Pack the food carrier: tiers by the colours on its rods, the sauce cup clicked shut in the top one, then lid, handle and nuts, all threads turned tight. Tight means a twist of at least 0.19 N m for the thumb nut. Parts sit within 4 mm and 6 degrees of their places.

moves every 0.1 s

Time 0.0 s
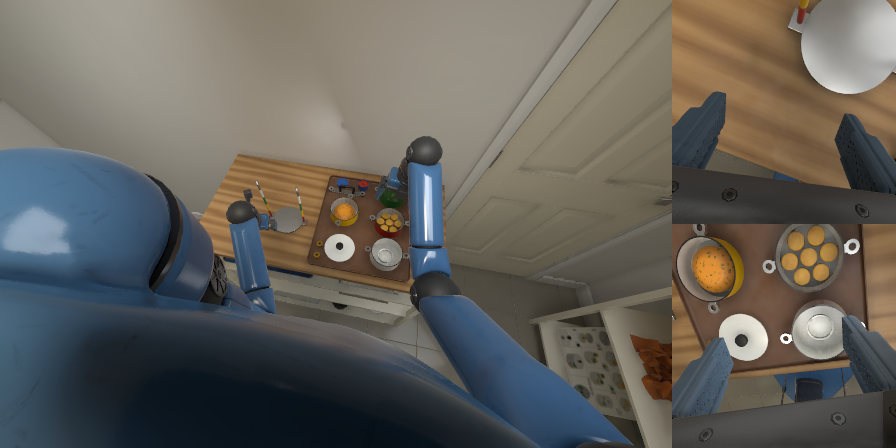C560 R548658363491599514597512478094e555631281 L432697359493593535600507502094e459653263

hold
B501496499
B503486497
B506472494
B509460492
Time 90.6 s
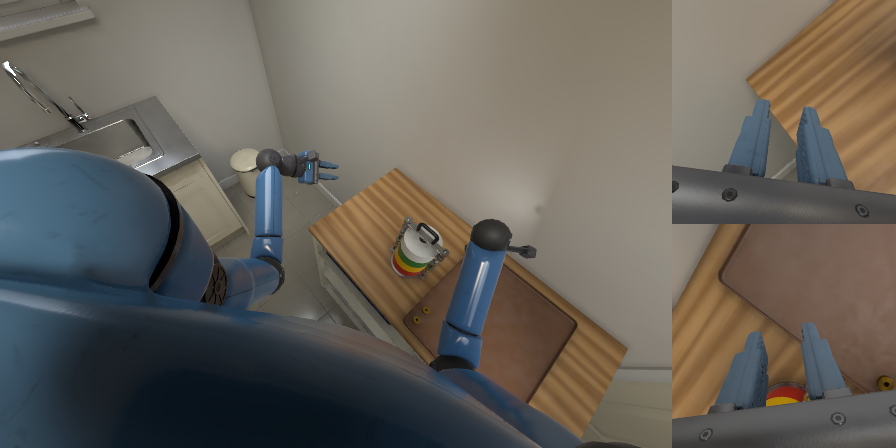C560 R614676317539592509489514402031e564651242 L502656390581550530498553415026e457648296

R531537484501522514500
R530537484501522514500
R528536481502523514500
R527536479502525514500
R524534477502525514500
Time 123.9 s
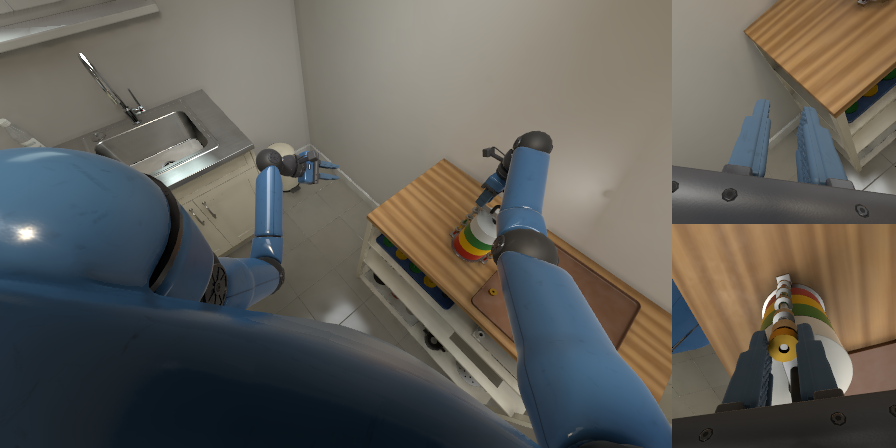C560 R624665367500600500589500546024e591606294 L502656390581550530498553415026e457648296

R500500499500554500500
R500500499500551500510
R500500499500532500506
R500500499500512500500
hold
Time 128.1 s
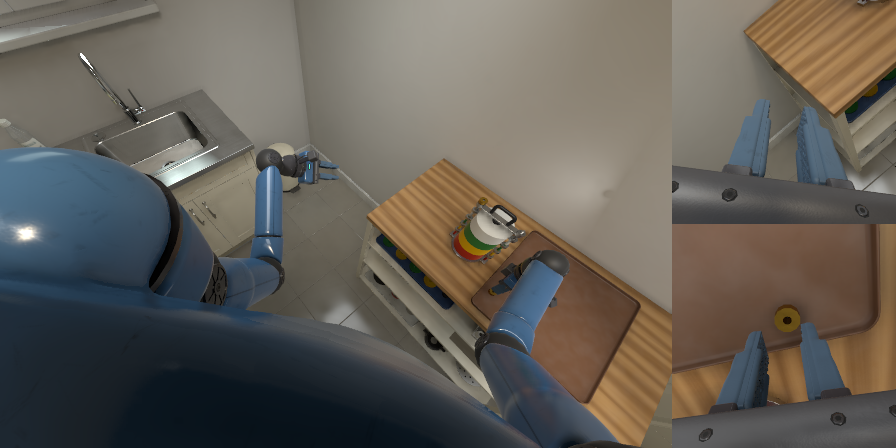C560 R645712308500600500421501439030e588642252 L502656390581550530498553415026e457648296

R499506495499491501500
hold
hold
R500505500
R500511500500501499500
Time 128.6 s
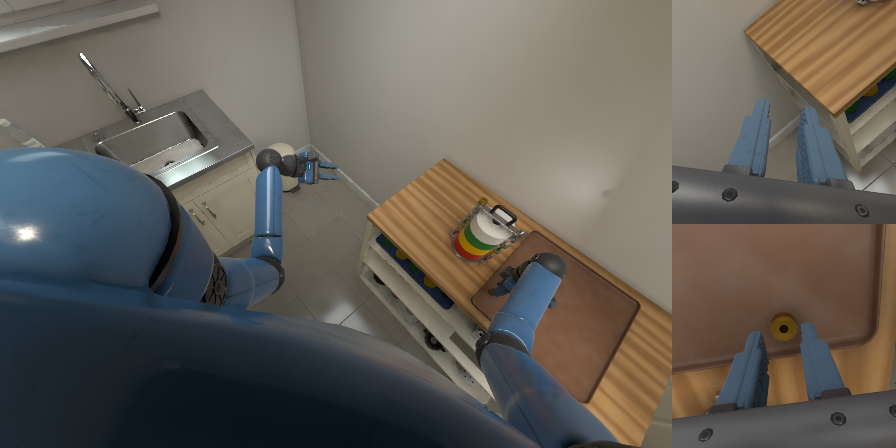C560 R645715307500600500424500435030e589642252 L502656390581550530498553415026e457648296

R499514500
R499516500
R500514500
R500510500
R500505499
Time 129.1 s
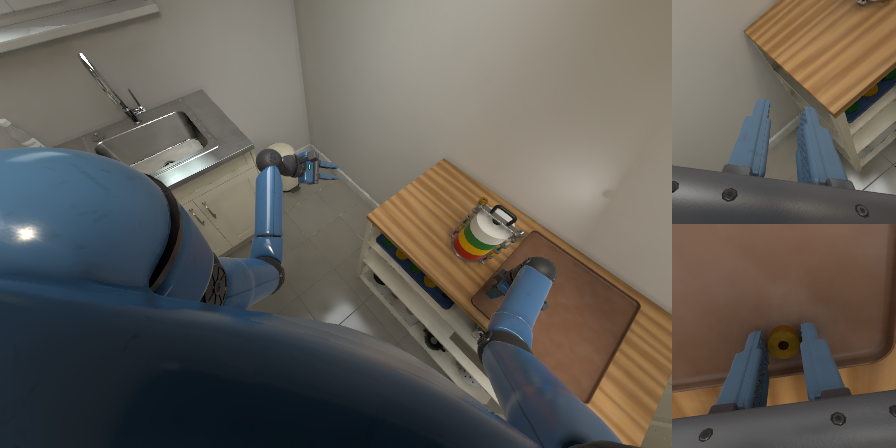C560 R645721307500600500424500435030e589642253 L502656390581550530498553415026e457648296

hold
R500500500
R499500500500500500470
hold
R500500500
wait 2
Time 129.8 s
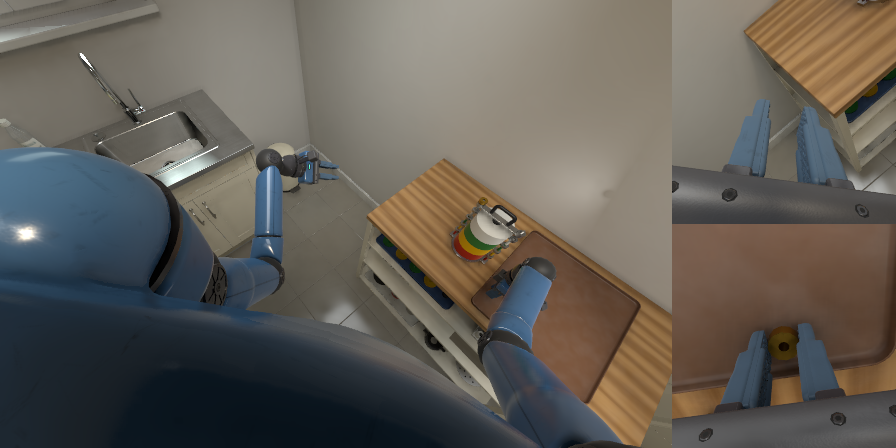C560 R645722307500600500424500435025e589641253 L502656390581550530498553415026e457648296

hold
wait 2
R501492501
R502482501
R502471501
R501462502500499500500
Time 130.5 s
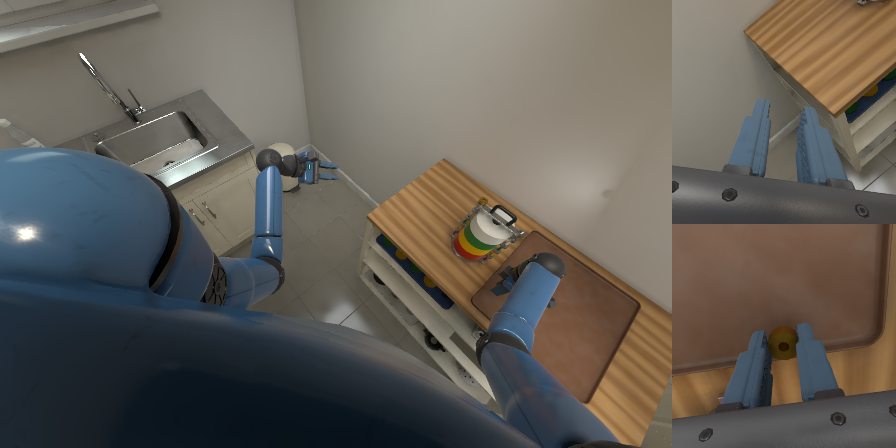C560 R645712307501600500424501435025e589642252 L502656390581550530498553415026e457648296

R499457504500495500500
R497456507501491499500
R494456511501484498500
R492456516501477498500
R490456521502470497500
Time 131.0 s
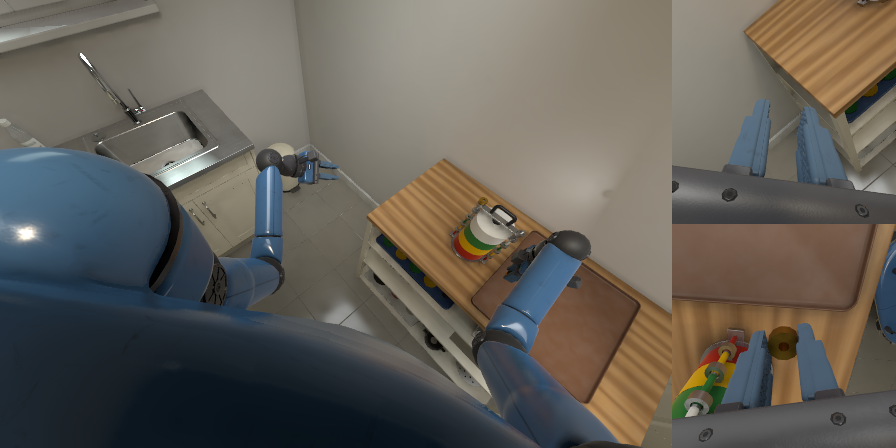C560 R643688314504600503447504415025e587642253 L502656390581550530498553415026e457648296

R489458525502464496500
R488461526501461496500
R489462526500460496500
R492465527499460497500
R497469526498461498500
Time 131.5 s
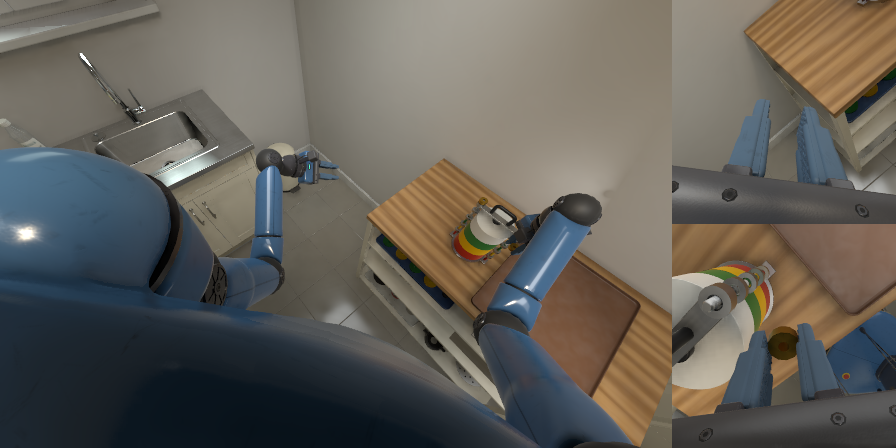C560 R637669327507599507512507401025e588638262 L502656390581550530498553415026e457648296

R507475525496462500500
R515482524494465502500
R516488518494473503500
R512493510496483503500
R506496503498492501500
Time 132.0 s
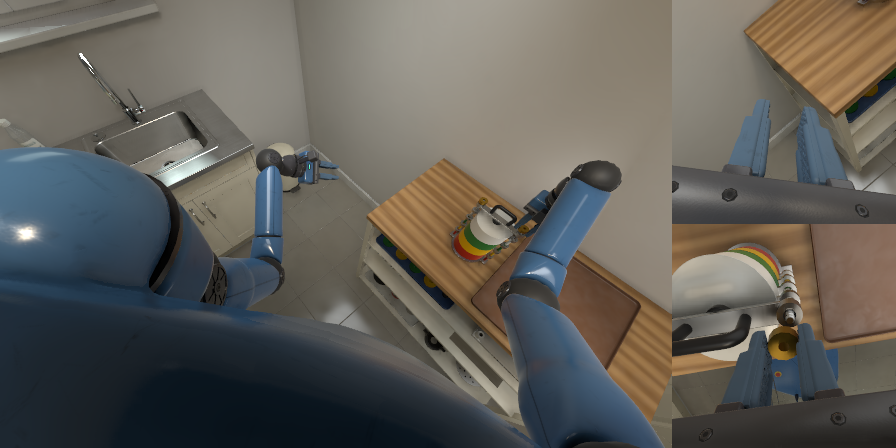C560 R643660337500600500563500422025e597624275 L502656390581550530498553415026e457648295

R501498500500498500500
hold
hold
hold
hold
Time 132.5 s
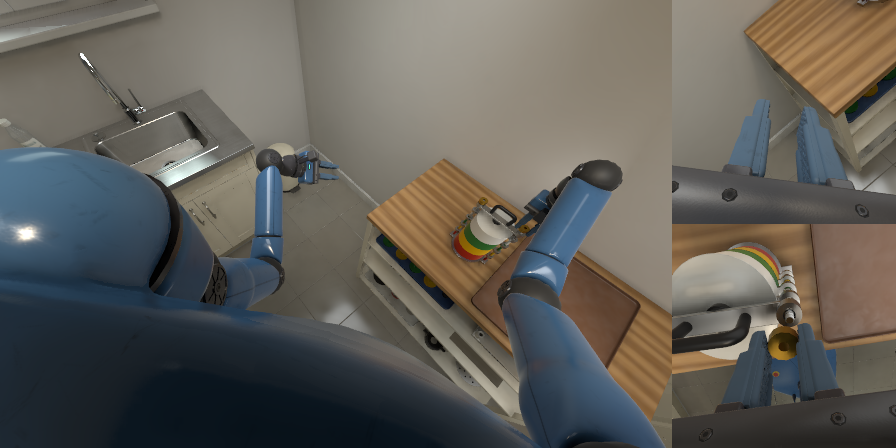C560 R643660338500600500564500423025e598623276 L502656390581550530498553415026e457648296

R501501500
R501501500
R500500500
hold
hold
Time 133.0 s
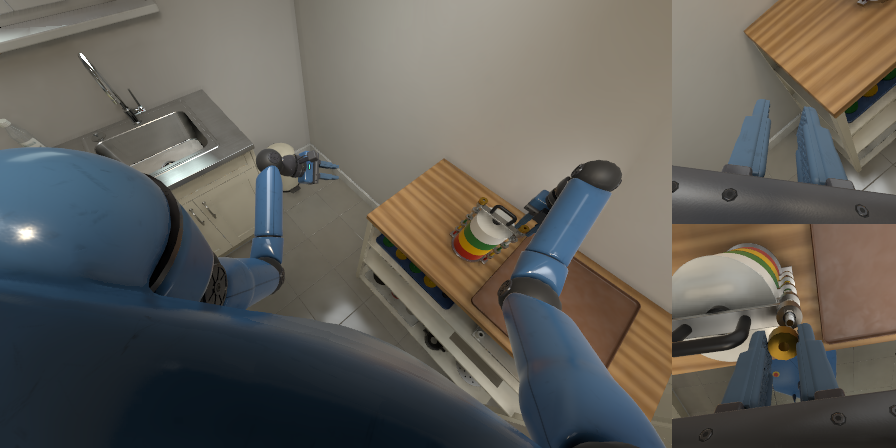C560 R644660338500600500564500423025e598623276 L502656390581550530498553415026e457648296

R505500500
R510501500
R512501499
R511501499
R506501499
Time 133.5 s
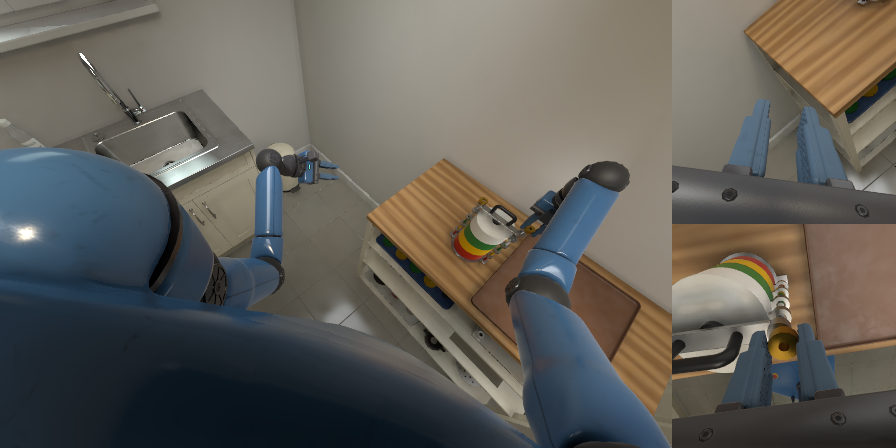C560 R648661338500600500564500423025e600621276 L502656390581550530498553415026e457648296

R502502500
R499504500
R499505500
R499507500
R499510500
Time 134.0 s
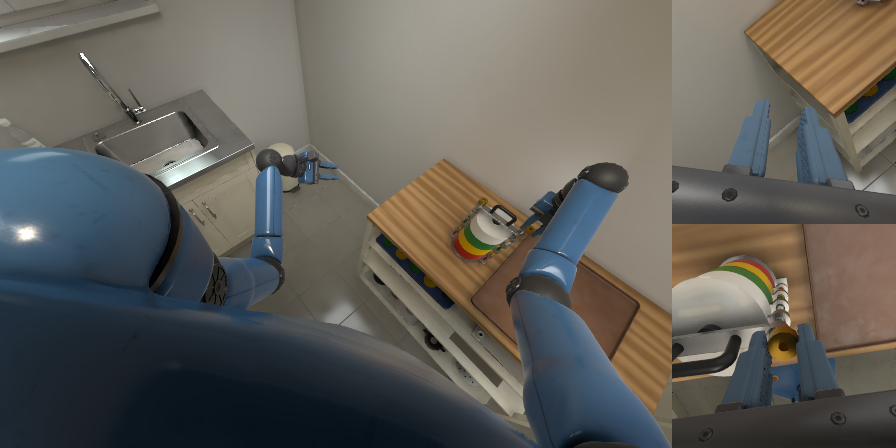C560 R649661339501600501564500423025e601621277 L502656390581550530498553415026e458648296

hold
hold
R499506500
R499501500
R499498500
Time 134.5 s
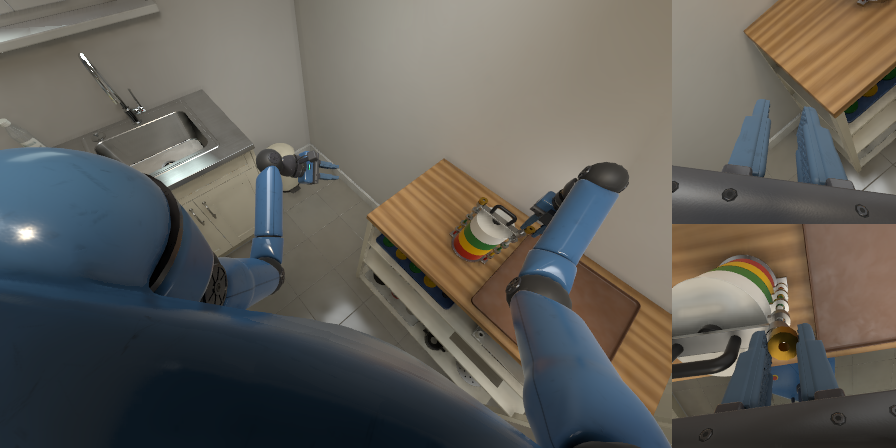C560 R649661338501600500564500423025e600621277 L502656390581550530498553415026e457648296

R498495500
R496494500
R494495500500499500500
R495497499
hold
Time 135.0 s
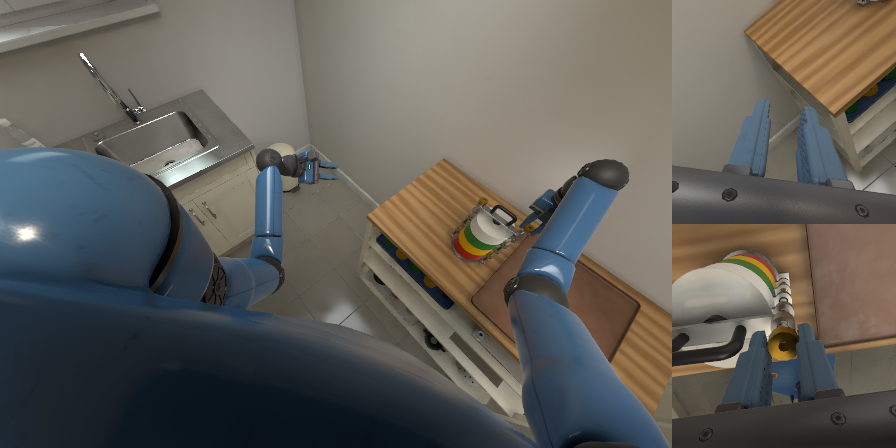C560 R647659338500600500565500424025e600621277 L502656390581550530498553415026e457648296

R500500500
hold
hold
R500502500
R500504500
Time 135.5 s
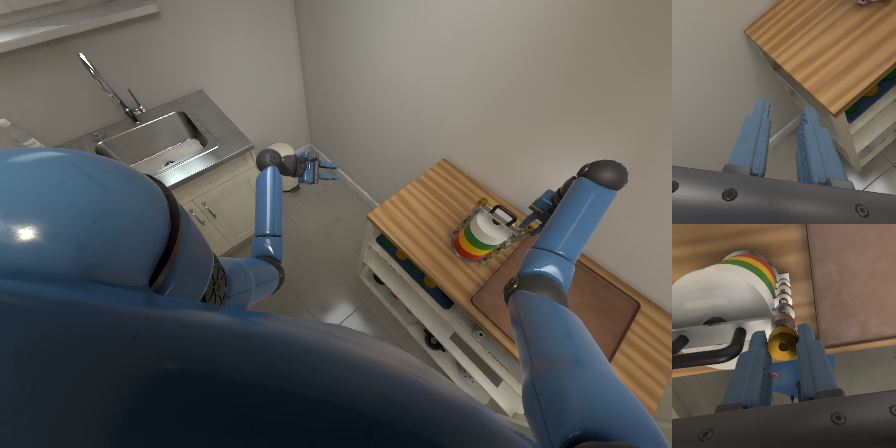C560 R647660338500600500565500424025e599621277 L502656390581550530498553415026e457648296

R500505500
R500506500
R500507500
R500507500
R500504500
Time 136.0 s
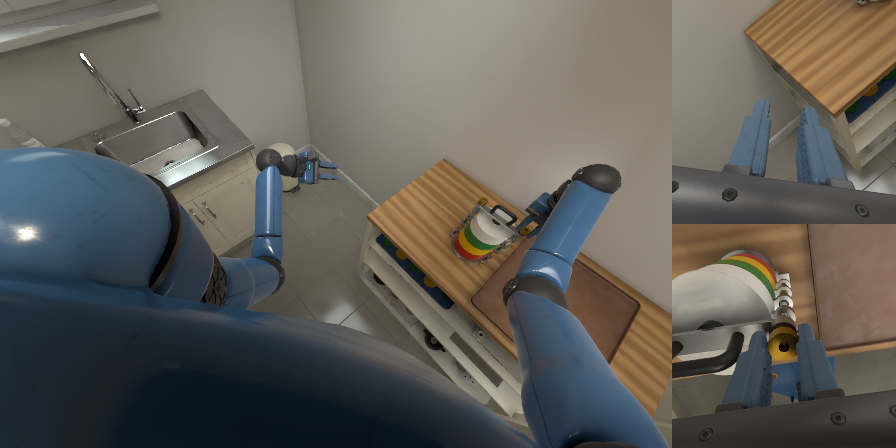C560 R647663338500600500565500424025e599622277 L502656390581550530498553415026e457648296

R501501500500500500500
hold
hold
R501501500500524500500
R501501500500547500500
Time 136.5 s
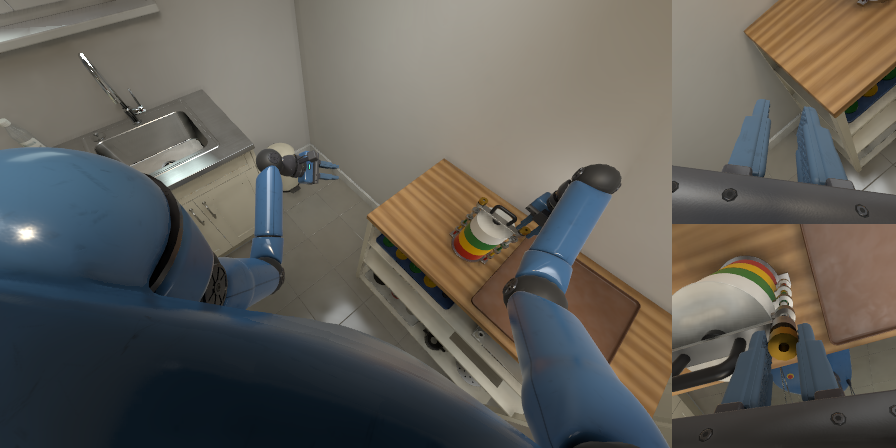C560 R647663338500600500544500410025e600622277 L502656390581550530498553415026e457648296

R501501500500554500500
R501501500500555500500
R501501500500555500500
R501501500500556500500
R501501500500556500500
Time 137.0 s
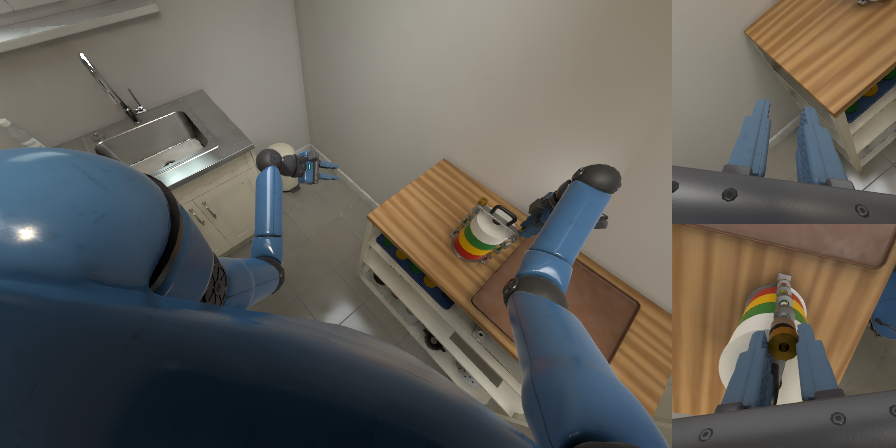C560 R647663338500600500445500416025e600622277 L502656390581550530498553415026e457648296

R501501500500555500500
R501501500499555500500
R501501499499556500500
R501501499500556500500
R501501499500555500500
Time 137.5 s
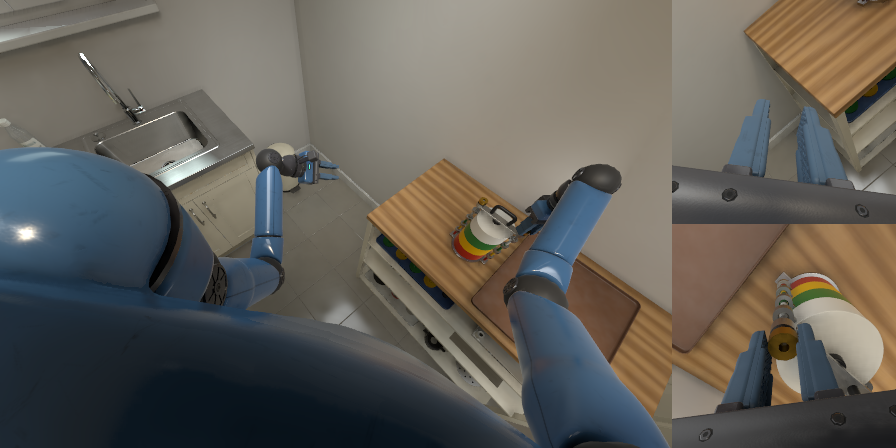C560 R647663338500600500400500506025e600621276 L502656390581550530498553415026e457648296

R501501499500555500500
R500501499500555500500
R500501500499555500500
R500501500499555500500
R500501499500554499500
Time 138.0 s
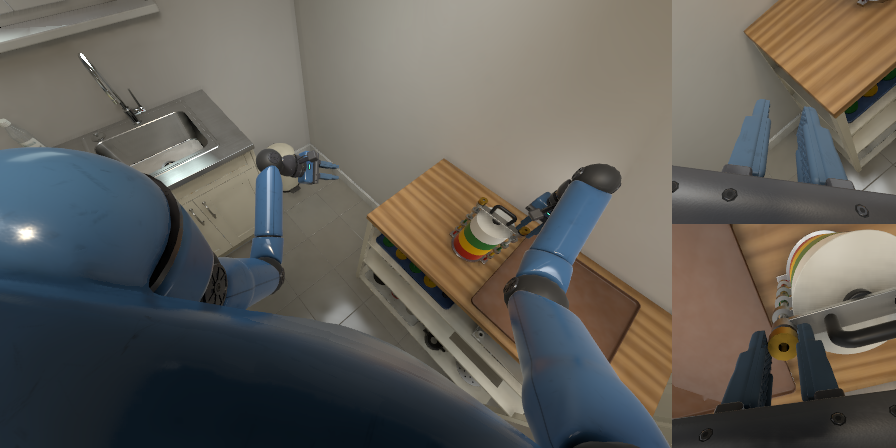C560 R647663339500600500455500589025e600621277 L502656390581550530498553415026e457648296

R500501499500554499500
R500501499499555500500
R500501500500555500500
R500501500500555500500
R500501500499555500500
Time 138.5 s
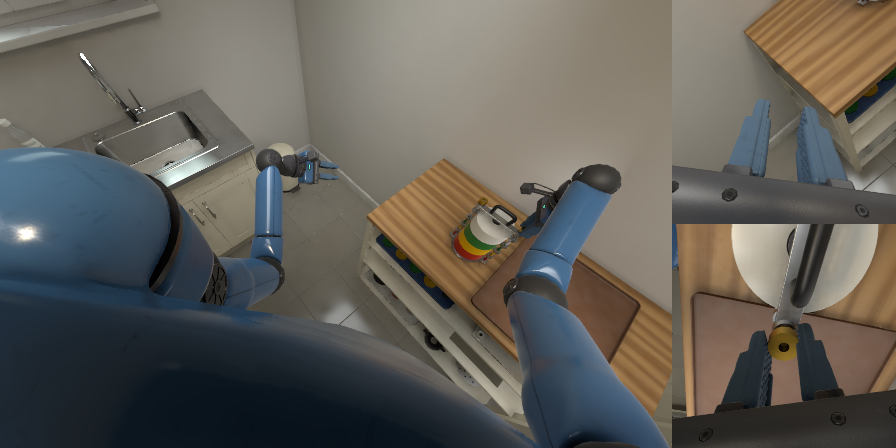C560 R647664339500600500555500584025e600622277 L502656390581550530498553415026e457648296

R500501500499555500500
R500500500500555500500
R500500500500555500500
R500500500500555500500
R500500500500555500500
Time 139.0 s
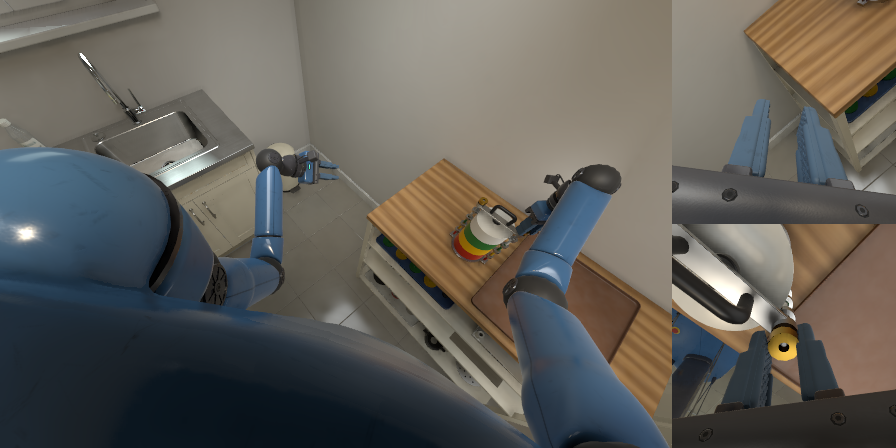C560 R647664338500600500600500505025e599622276 L502656390581550530498553415026e457648296

R501500500499551500510
R501500500499532500506
R501500500500507500500
R501500500500478500500
R501500500500456500500
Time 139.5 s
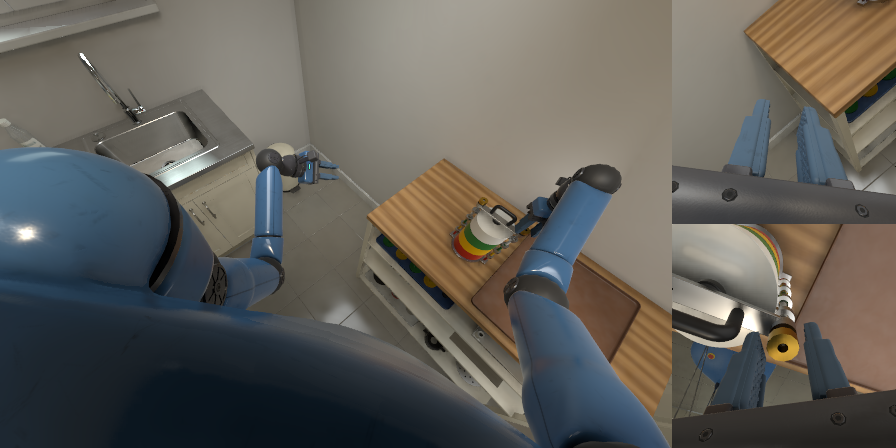C560 R647664338500600499598500480031e600621277 L502656390581550530498553415026e457648296

R500500500500447500500
R499500500501445500500
R499500500501445500500
R500499499500445500500
R500499499500445500500
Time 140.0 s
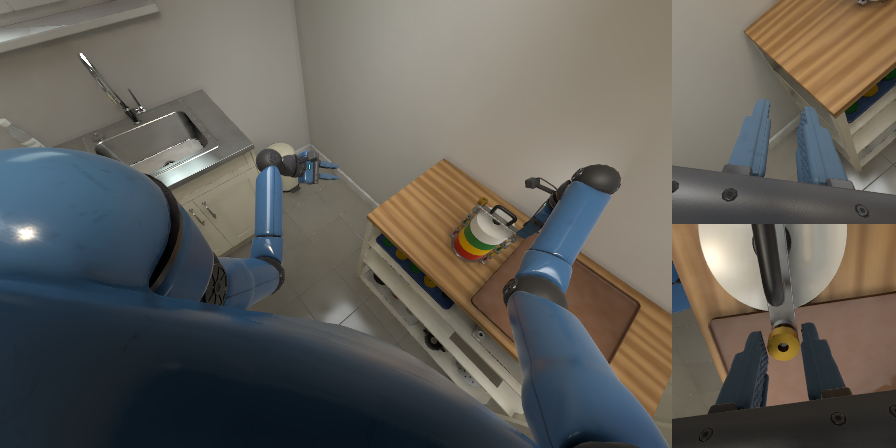C560 R647664338500600500567500575031e599622276 L502656390581550530498553415026e457648296

R500500500500445500500
R500500500500445501500
R500500500500446501500
R500500500500446500500
R499500500500445500500
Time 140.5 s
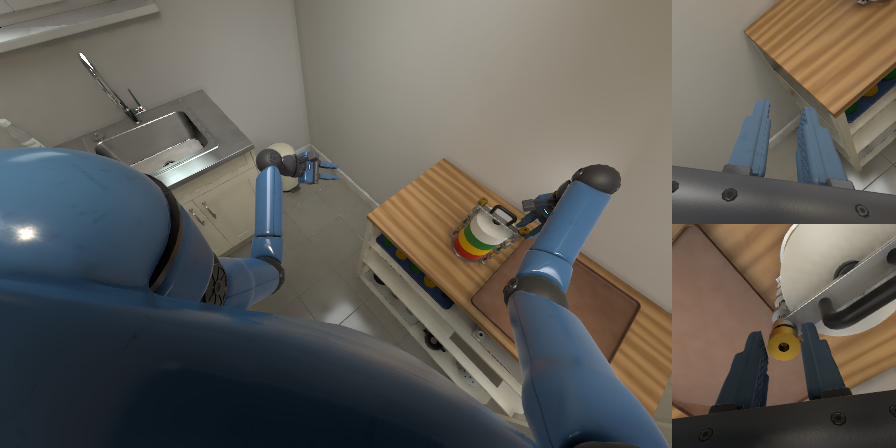C560 R647664338500600500469500595031e599621276 L502656390581550530498553415026e457648296

R499499500500445500500
R500499499500445500500
R500500499500445500500
R500500500500445500500
R500500500500446500500
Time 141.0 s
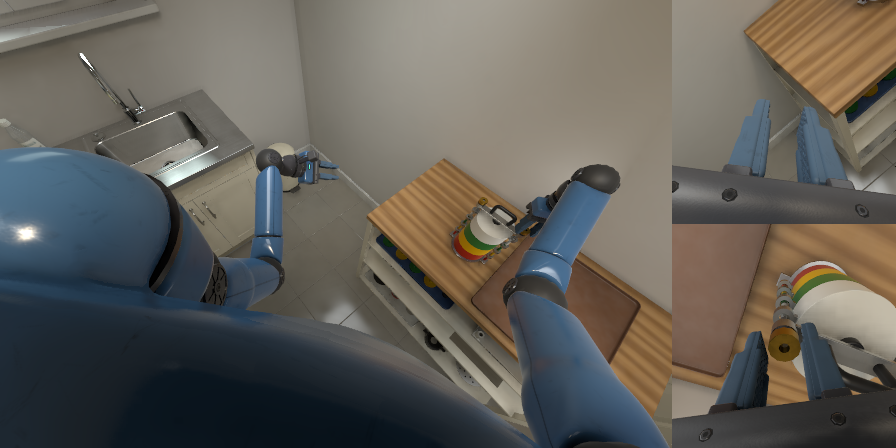C560 R647664338500600500402500520031e599622276 L502656390581550530498553415026e457648296

R500499500500446501500
R500499500500445501500
R500499500500445500500
R500500499500445500500
R500500499500445500500
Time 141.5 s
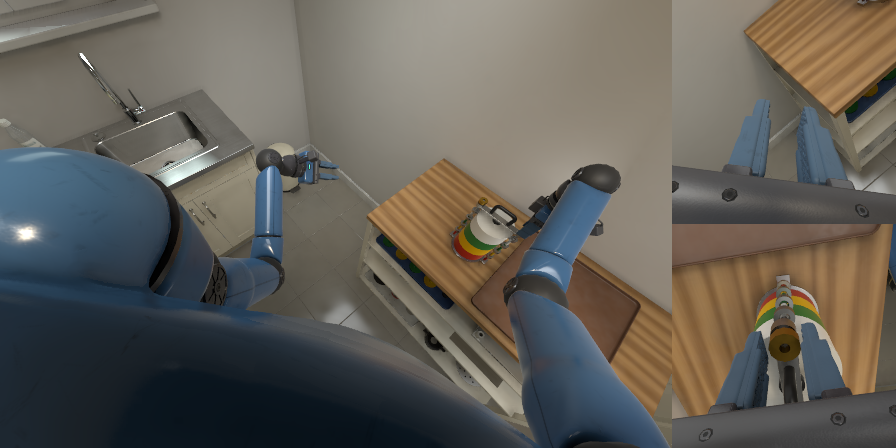C560 R647664338500600499426499433031e599621277 L502656390581550530498553415026e457648296

R500500500500446500500
R500500500501446500500
R500499500501445501500
R500499499500445500500
R500500500500446500500
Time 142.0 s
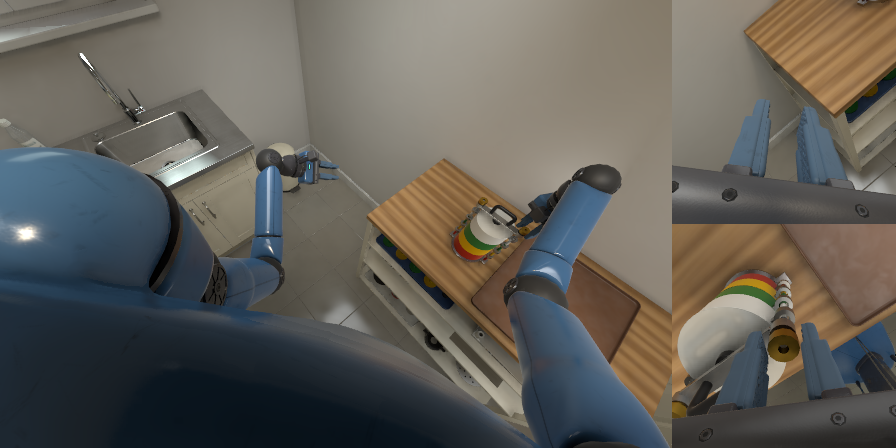C560 R647664338500600500531500405031e599621276 L502656390581550530498553415026e457648296

R499500500500449500469
R500499500500468500500
R500500500500489500500
hold
hold
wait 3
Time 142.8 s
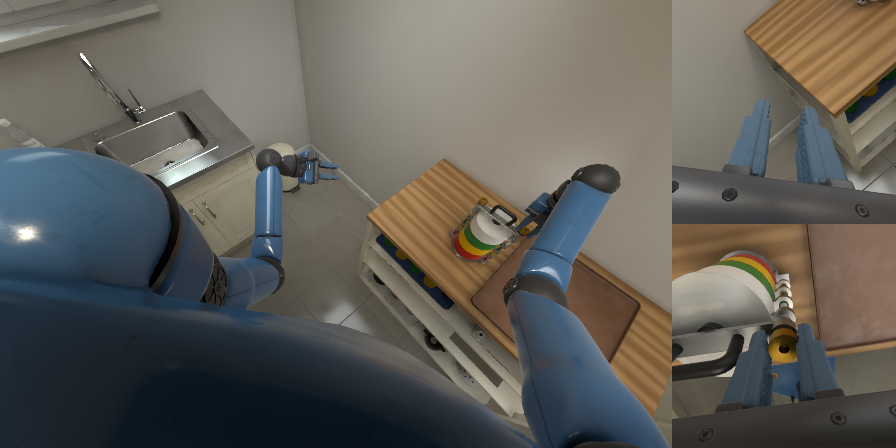C560 R647664338500600499565500424024e599621277 L502656390581550530498553415026e457648296

hold
R500500499
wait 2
R500500498500523500500
R500500499500546500500
R500500499500554500500
R500500499500555500500
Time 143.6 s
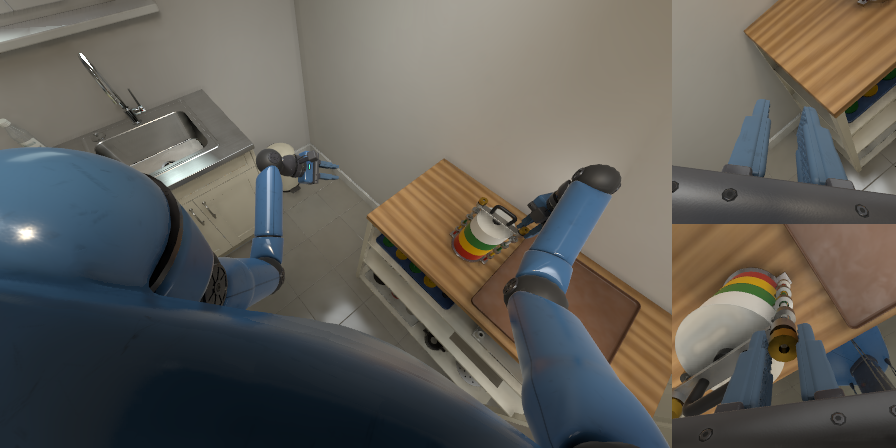C560 R647664338500600500515500401024e599622276 L502656390581550530498553415026e457648296

R500500499500555500500
R500500499500555500500
R500500499499555500500
R500500499499555499500
R500500499500555499500
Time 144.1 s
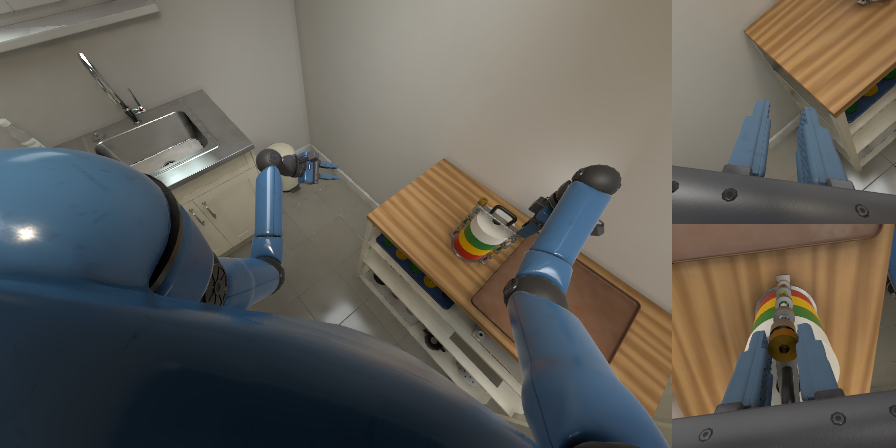C560 R647664338500600500422500438024e599622276 L502656390581550530498553415026e457648296

R500500499500554500500
R500500500500555500500
R500500500500555500500
R500500500500555500500
R500500500499555500500
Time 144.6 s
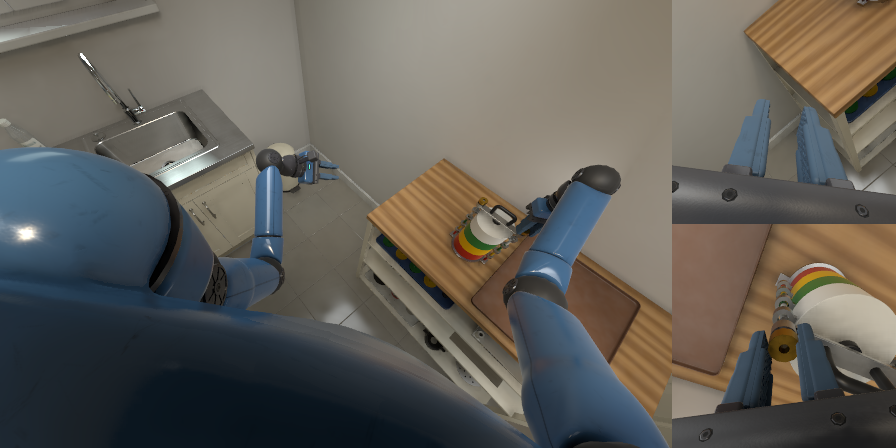C560 R647664338500600500407500536024e599622276 L502656390581550530498553415026e457648296

R501500499499555500500
R501500499500555499500
R501500499500555499500
R501500499499554500500
R501500499499554500500
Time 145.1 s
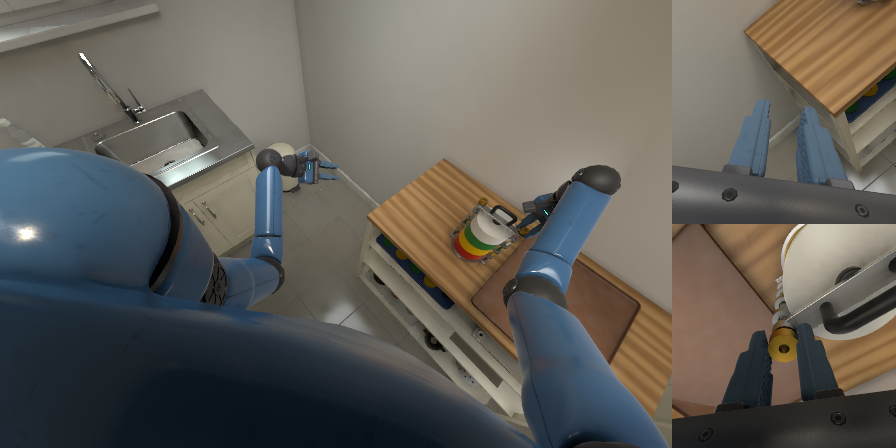C560 R647664338499600500485500599024e600622276 L502656390581550530498553415026e457648296

R501500499499555499500
R501500499499555499500
R501500499499555499500
R501500499500555500500
R501500499500555500500
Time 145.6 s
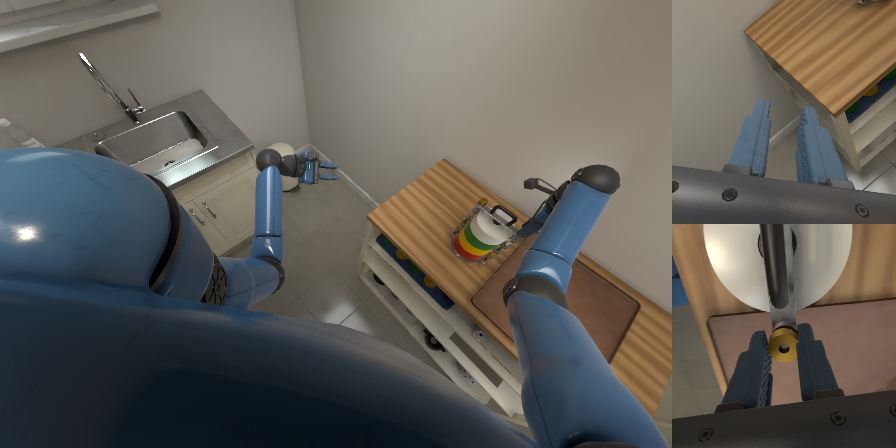C560 R647664338500600500578500563024e599622276 L502656390581550530498553415026e457648296

R501500498499555500500
R501500498499555500500
R500500498499555500500
R500500498499551500510
R500500498500532500506
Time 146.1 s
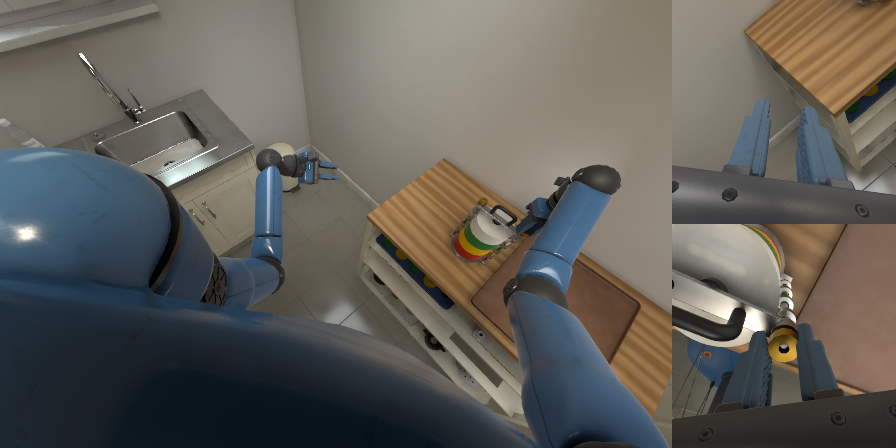C560 R647664338499600500594500466024e599622276 L502656390581550530498553415026e457648295

R500500498500508500500
R500500498499479500500
R500499499500456500500
R500499500500446500500
R500500500500445500500
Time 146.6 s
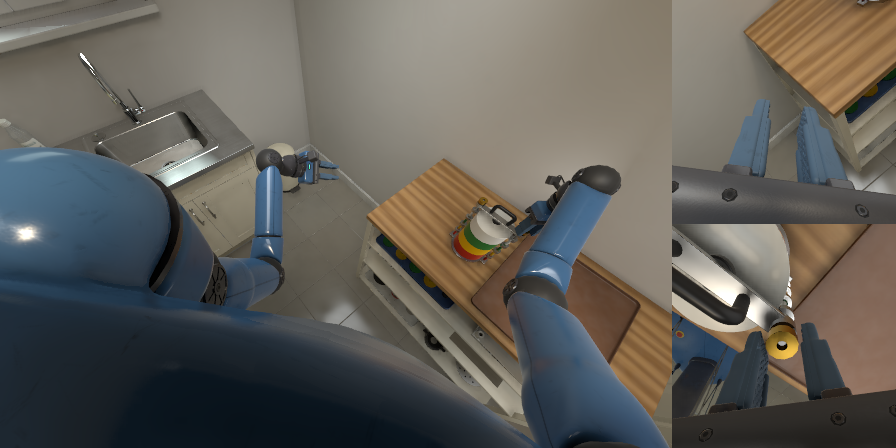C560 R647664338500600499599500511030e599622276 L502656390581550530498553415026e457648296

R499500501500445500500
R499500500500445500500
R500499500500445500500
R500499499500446501500
R500500499500446501500
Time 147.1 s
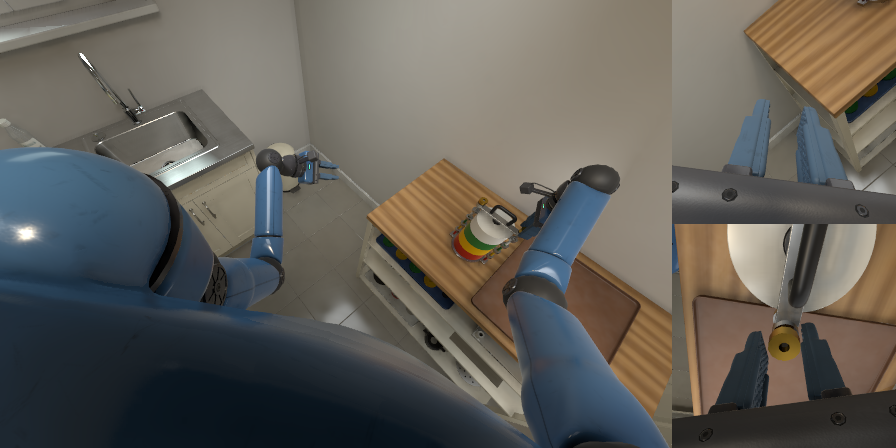C560 R647664338500600499541501591030e599622276 L502656390581550530498553415026e457648296

R500500500500445500500
R500500500500445500500
R500499500500445501500
R500499500500445501500
R500500500500445500500
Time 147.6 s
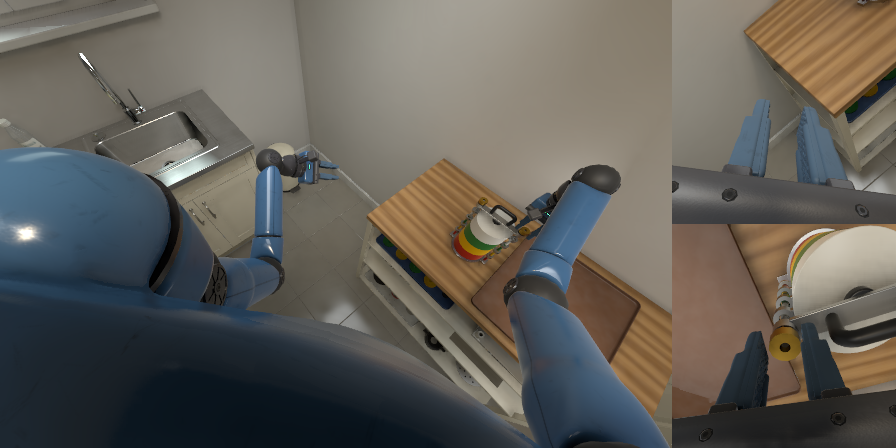C560 R647664338500600499441500581030e599621276 L502656390581550530498553415026e457648296

R500500500500446500500
R500499500500446500500
R500499499501445500500
R499500499500445501500
R500500500500445500500
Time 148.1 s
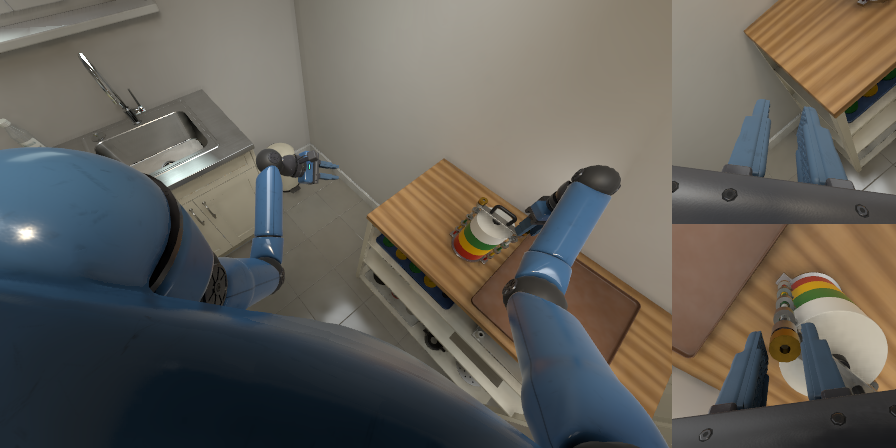C560 R647664338500600499401500490030e599622276 L502656390581550530498553415026e457648296

R500500500500445500500
R500500500500445500500
R500499500500445500500
R500499500500445500500
R500500499500446500500
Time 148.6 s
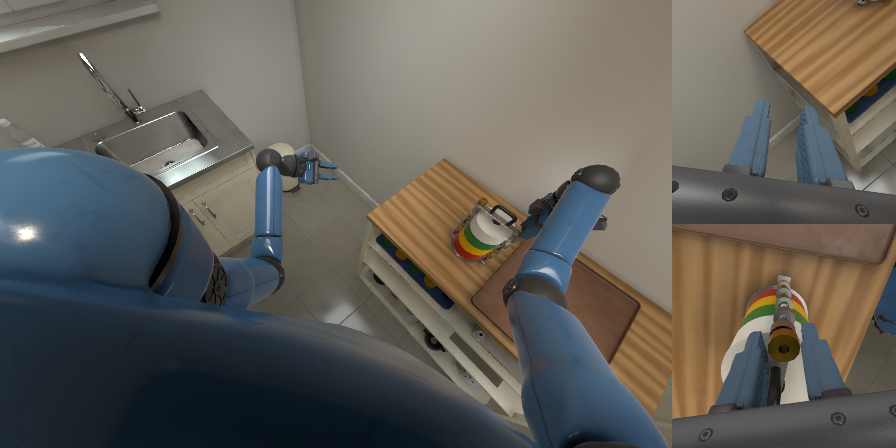C560 R647664338500600499460499409030e599622276 L502656390581550530498553415026e457648296

R500500499500446501500
R500500500500445501500
R500499500500445500500
R499499500501449500469
R499500500500468500500
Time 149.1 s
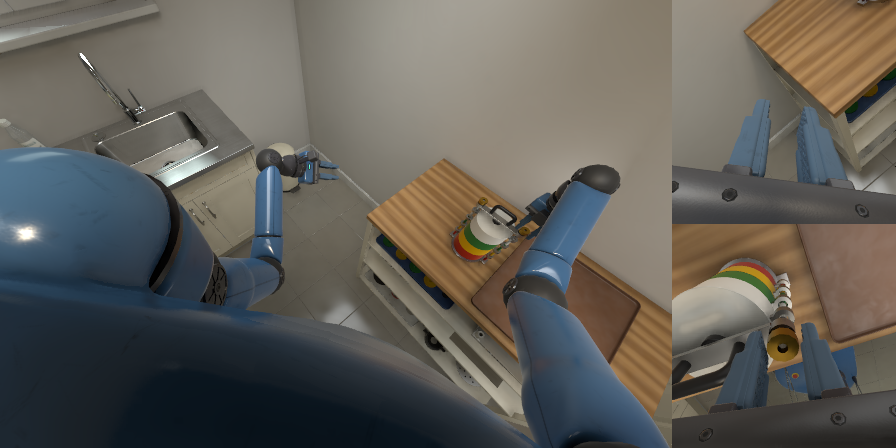C560 R647664338500600500557500418030e599622276 L502656390581550530498553415026e457648296

R500500499500489500500
hold
R501500499500500500500
hold
hold
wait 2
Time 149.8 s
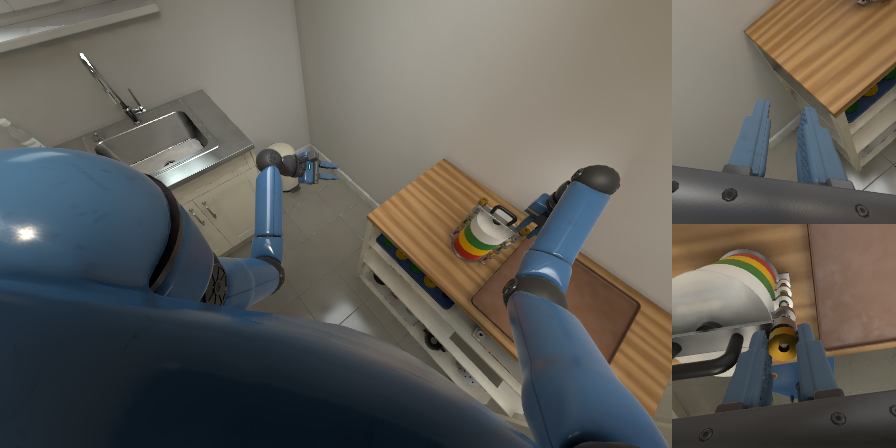C560 R647664338500600500565500424024e599622276 L502656390581550530498553415026e457648296

R500500499500524500500
R501500499500547500500
R501500499500554500500
R501500499500555500500
R501500499500555499500
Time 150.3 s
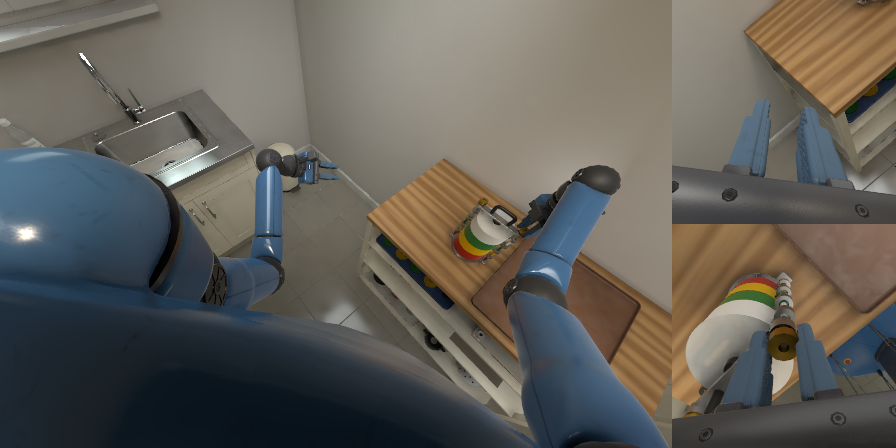C560 R647664338499600500494500400024e600622276 L502656390581550530498553415026e457648296

R501500499499555499500
R501500499499555500500
R501500499500556500500
R501500499500556500500
R501500498499555500500
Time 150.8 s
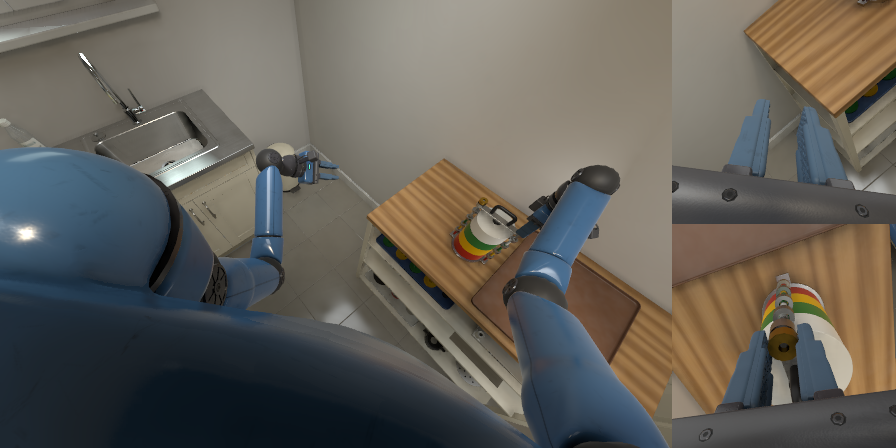C560 R647664338500600500411500455024e599622276 L502656390581550530498553415026e457648296

R501500498499555500500
R500500498500556500500
R500500498500556500500
R500500498499555500500
R500500498499555500500
